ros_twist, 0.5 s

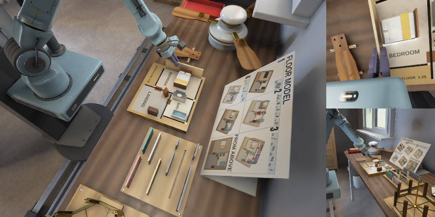R 539 274 83, 60 1 -80, -1 -100 -1, 4. Base. Camera 694 -287 688, -18 47 -87, 93 36 0

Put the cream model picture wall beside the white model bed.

twist: {linear: {x: 0.001, y: 0.000, z: -0.016}, angular: {x: 0.00, y: 0.00, z: 0.00}}
gripper: {position: 0.000}
cmd_vel: {linear: {x: 0.000, y: 0.000}, angular: {z: 0.000}}
